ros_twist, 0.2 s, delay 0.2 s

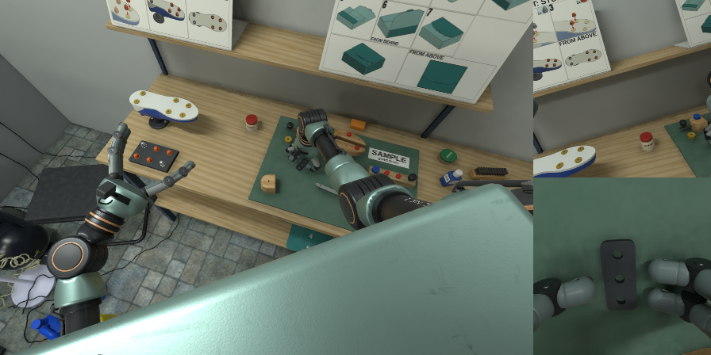R 530 -305 14, 0 0 -100, 87 49 0, 35, tips 0 -27 129, 12 25 131, -12 25 131. L 467 99 386, 71 -70 10, -65 -70 -31, 126, tips 0 75 145, 12 -74 147, -12 -74 147. Base. Camera 114 -21 821, 44 -15 -88, -33 -95 0

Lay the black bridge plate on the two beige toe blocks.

right_twist: {linear: {x: 0.000, y: 0.002, z: -0.006}, angular: {x: 0.00, y: 0.00, z: 0.00}}
right_gripper: {position: 0.035}
right_thumb: {thumb_x: 0.000, thumb_y: 0.000, thumb_z: 0.000}
right_index: {index_x: 0.000, index_y: 0.000, index_z: 0.000}
right_middle: {middle_x: 0.000, middle_y: 0.000, middle_z: 0.000}
left_twist: {linear: {x: 0.000, y: 0.000, z: 0.000}, angular: {x: 0.00, y: 0.00, z: 0.00}}
left_gripper: {position: 0.126}
left_thumb: {thumb_x: 0.000, thumb_y: 0.000, thumb_z: 0.000}
left_index: {index_x: 0.000, index_y: 0.000, index_z: 0.000}
left_middle: {middle_x: 0.000, middle_y: 0.000, middle_z: 0.000}
cmd_vel: {linear: {x: 0.000, y: 0.000}, angular: {z: 0.00}}
